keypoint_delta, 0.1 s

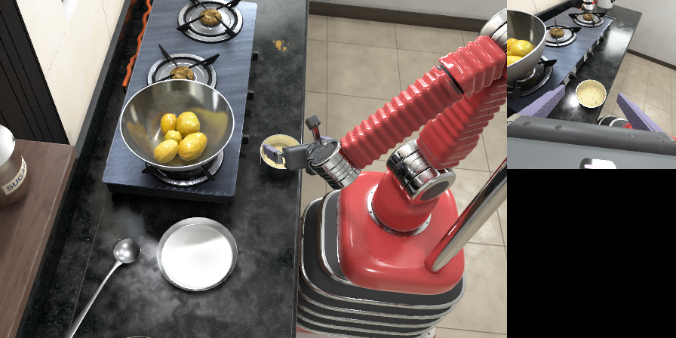R 168 1068 800, -21 69 69, 96 2 27, 128. Camera 1242, 5 83 56, 100 -6 0

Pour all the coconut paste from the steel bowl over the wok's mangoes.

R475546528525504526534500480
